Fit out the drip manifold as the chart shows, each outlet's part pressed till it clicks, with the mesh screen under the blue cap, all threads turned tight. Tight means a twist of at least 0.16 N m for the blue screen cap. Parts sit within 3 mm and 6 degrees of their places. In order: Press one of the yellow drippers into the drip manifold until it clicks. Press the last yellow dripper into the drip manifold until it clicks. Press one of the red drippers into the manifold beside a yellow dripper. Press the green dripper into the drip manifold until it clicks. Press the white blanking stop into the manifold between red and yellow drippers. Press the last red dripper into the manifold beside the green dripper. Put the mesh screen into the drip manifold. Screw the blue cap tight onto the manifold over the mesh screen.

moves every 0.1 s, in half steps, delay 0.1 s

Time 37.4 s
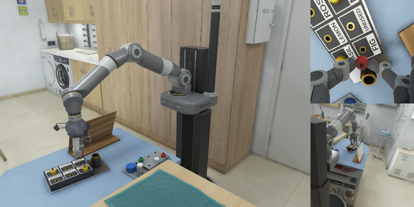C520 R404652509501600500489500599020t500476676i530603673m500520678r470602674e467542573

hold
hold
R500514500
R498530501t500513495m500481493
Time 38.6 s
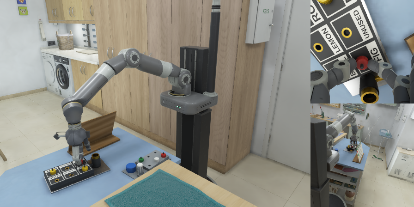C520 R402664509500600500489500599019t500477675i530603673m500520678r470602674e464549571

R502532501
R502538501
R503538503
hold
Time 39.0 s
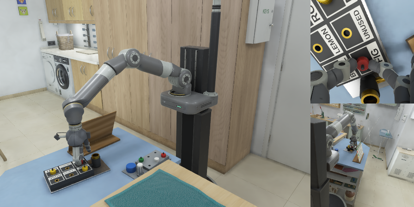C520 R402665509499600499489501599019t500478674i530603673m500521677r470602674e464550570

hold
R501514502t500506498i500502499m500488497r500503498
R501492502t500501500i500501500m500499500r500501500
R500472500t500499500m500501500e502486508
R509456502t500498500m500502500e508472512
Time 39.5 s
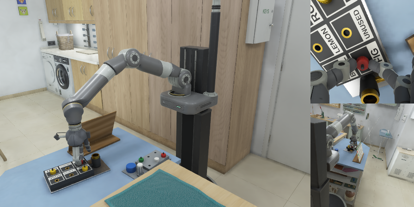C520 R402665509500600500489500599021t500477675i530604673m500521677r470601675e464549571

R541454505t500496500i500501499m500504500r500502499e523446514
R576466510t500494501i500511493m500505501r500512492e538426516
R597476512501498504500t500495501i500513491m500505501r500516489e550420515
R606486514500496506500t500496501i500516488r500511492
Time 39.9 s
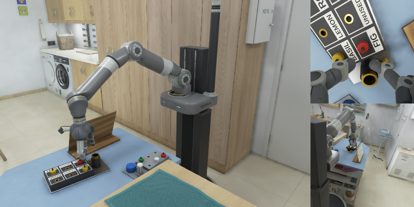C520 R411656510500600500489500599027t500474675i530606671m500525677r470605672e469538574

R608494515501494510500t500497501r500513490
R608498515499492513500i500509493r500509492
R608500513498492515500i500505496m500501500r500508493
R608500515497490519500i500505496
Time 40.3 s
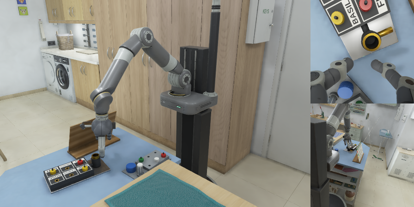C520 R434654514492600498485500599033t500471676i530620661m500527678r470620661e484522576

R606500514497490519500t500499500
R604500514497490519500e585460493
R589502512499492517500e573470494
R576504512497492513500
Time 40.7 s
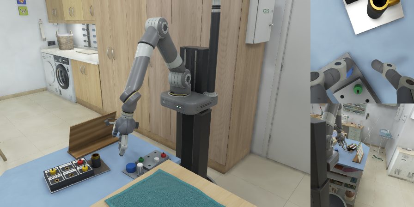C520 R457654517477597494477501597035t500470676i530624658m500528678r470624657e503510576

R567506508497494511500
R552504506499496511500e569492480
R535504505500496508500e569498479
R526504503500496506500e569502479
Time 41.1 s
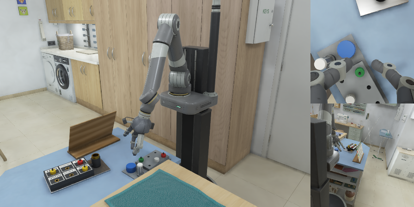C520 R471655519468594491473500596035t500470676i530624657m500528678r470624657e518507573

R526504503498498507500e567504479
R526506505498498507500e567506479
R522510504498496507500e566512477
R515508502500496506500e557514480
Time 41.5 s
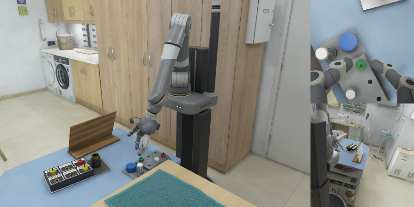C520 R477656520464593488470500595035t500470676i530624657m500528678r470624657e533507569

R506504500
hold
hold
R500500500
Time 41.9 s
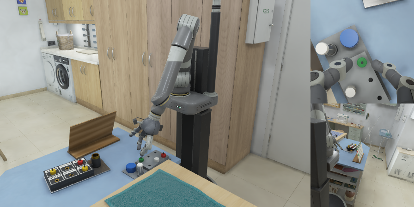C520 R479657520462592487469500595035t500470676i530624657m500528678r470624657e540509566

R502506499
R500518500
R500532500
R500542500
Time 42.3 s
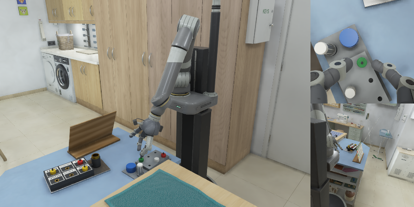C520 R479659520462592488468500595035t500470676i530624657m500528678r470624657e541510565

R501544502t500505500m500495500
R500536500
R500524500t500505500m500495500
Rt500505500m500495500
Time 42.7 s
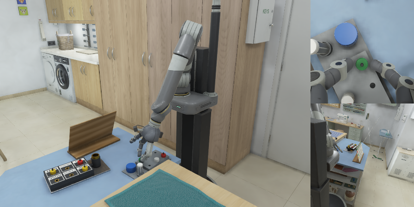C520 R479668520462592488469500595029t500472676i530624657m500525678r470624657e543517556

R500502500t500505500m500495500
Rt500505500m500495500
Rt500501500m500497499
Rt500504498i500497503m500491496r500496503
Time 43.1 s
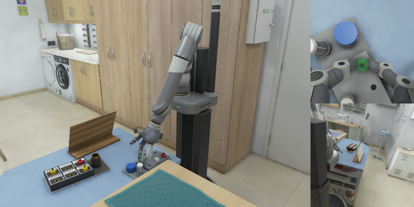C520 R479669520462592488469500595022t500476676i530624657m500522679r470624657e544518555

Rt500508497i500493506m500486494r500493506
R500494500t500509496i500493506m500485494r500492506
R500478500t500510496i500492506m500486495r500492506
R493456498i500492506r500492506e499470534
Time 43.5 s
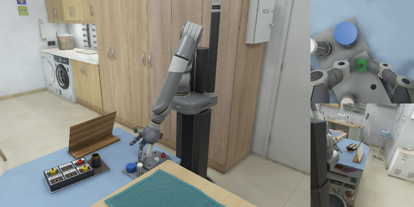C520 R479668520462592488469500595020t500477676i530618663m500520677r470617663e543518556

R479436491i500492506r500492505
R460434482500496500500i500492505r500492505
R432450472500488500500i500492505r500492505e453480524
R415470464500482500500i500494504r500492505e437496505
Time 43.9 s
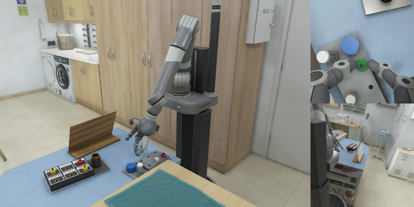C520 R473655517462591486466500594019t500477675i530608670m500520677r470608669e540510564

R414486462500474500500i500493504r500492505e422502503
R418492467500470500500r500492504e417506507
R420494467498470501500i500497501e413510510
R420498467498470501500i500497501r500496502e410512513
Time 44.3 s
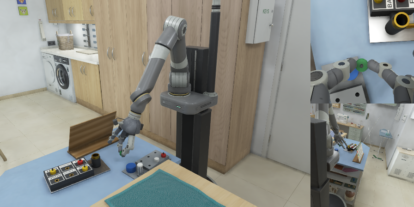C520 R454652509465592480449500586019t500477675i530601674m500520677r470598675e524511565

R417500465500468500500i500497501r500497501e408518513
R413500464500466500500i500496502e405524516
R408500462498466501500i500496502e405532516
R406500460498464501500e405538518
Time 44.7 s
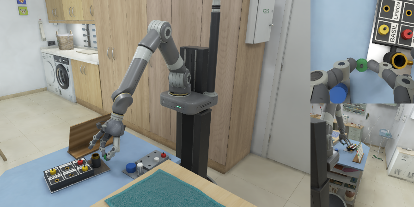C520 R436652500471592472430499571019t500477675i530597675m500520677r470594676e505515567

R406500460498464501500
R406500460498464501500
R403502459498464501500
R405502456499464498500
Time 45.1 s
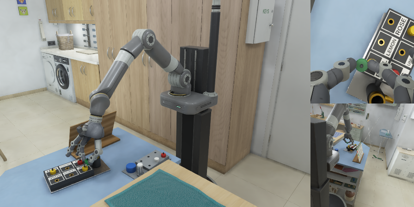C520 R415652491480592465413499550019t500477675i530595676m500520677r470594676e484525571

R409502459499464498500
R417502463498466501500
R425502469499468502500
R439502474498470501500
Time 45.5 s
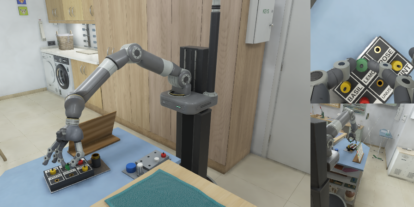C520 R396652482490592461403500525019t500477675i530595676m500520677r470594676e467543572

R450504477498470501500
R460504484498472501500
R473502487498478501500
R486500494499486502500
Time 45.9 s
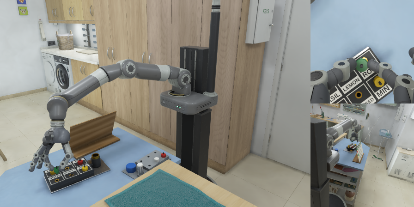C520 R386653478499592460400501503019t500477675i530595676m500520677r470594676e459563569

hold
hold
hold
R499514498
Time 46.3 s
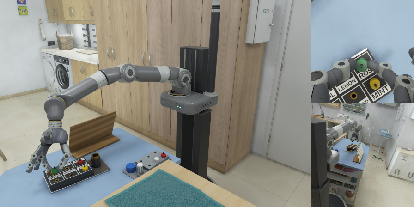C520 R385653477500591459400500499019t500477675i530595676m500520677r470594676e458569568

R499528498
R499534498
R500530500
R500524500
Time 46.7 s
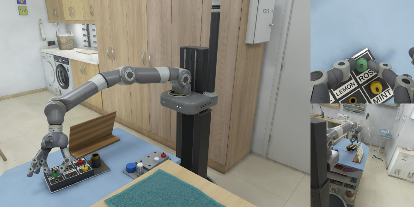C520 R385658477500591459400500499019t500477675i530595676m500520677r470594676e458572568

R500520500
R500516500
R500512500
R498510501
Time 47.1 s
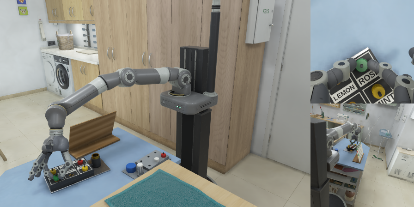C520 R385663477500591459400500499019t500477675i530595676m500520677r470594676e457574567

hold
R500502500
hold
hold
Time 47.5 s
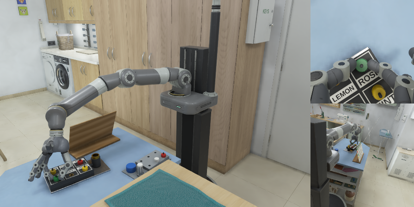C520 R385664477500591459400500499019t500477675i530595676m500520677r470594676e457575567

Rt500508497m500490497
Rt500503499m500497499
Rt500499500m500501500
Rt500498500m500502500
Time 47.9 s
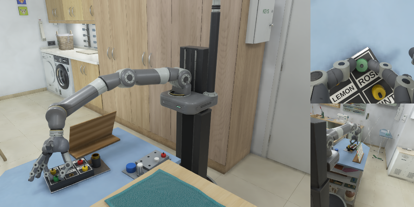C520 R385664477500591459400500499020t500477675i530595676m500520678r470594676e457575567

Rt500498500
Rt500498500
Rt500499500i500529481m500496500r500530481
R500492500
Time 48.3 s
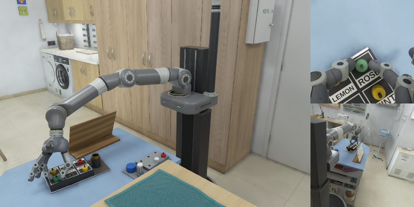C520 R385664477500591459400500499024t500474676i530596676m500522678r470595676e457575567

R500482500m500496500r500525483
R500484500m500495500
R500492500i500503497m500496500
R500500500m500496500
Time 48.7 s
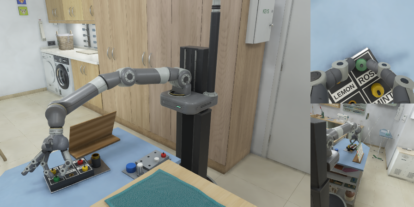C520 R385661477500591459400500499020t500474676i530624658m500517678r470624657e457574567

R500504500m500495500
R500508500
R500514500m500495500
R502522499t500502500m500497499
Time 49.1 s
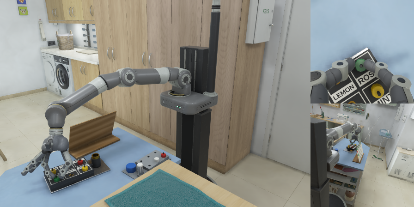C520 R384662477500591459400499499015t500474676i530625657m500512678r470624657e457574567

R504532501t500507498i500495504m500490496r500495504
R508538500t500512496i500493506m500483492r500493506
R511542501t500513495i500493506m500482492r500493506
R511542501503500495500i500492506r500492506
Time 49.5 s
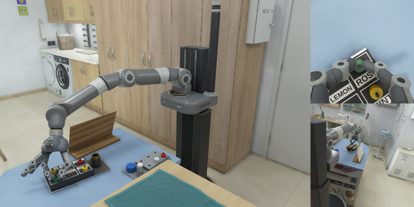C520 R384663477498591458400498499010t500476675i530620661m500510676r470620661e457575567

R511542501i500492506r500492506
Ri500492506r500492506
Ri500492505r500492505
R511536501i500493504m500483493r500493504
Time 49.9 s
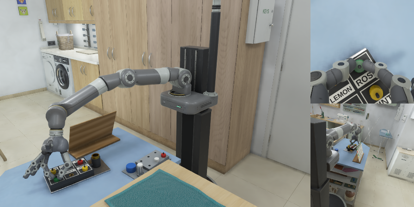C520 R384663477498591458400498500010t500476675i530611668m500510675r470611668e457576567

R511516501t500507498i500500499m500491497r500500499
R509492504t500499500i500512492m500506501r500512492
R512474505t500493501i500518488m500516502r500518487
R516462506t500490502i500515489m500518502r500515489
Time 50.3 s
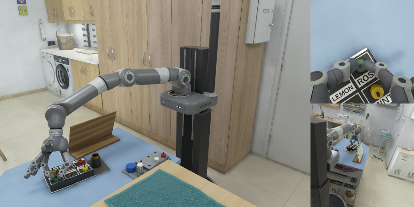C520 R384662477500591459400500499011t500479674i530614666m500514676r470614666e457574567

R530466512502500499500
R549480519504498499500t500496501m500506501
R565486523
R580488527504496499500
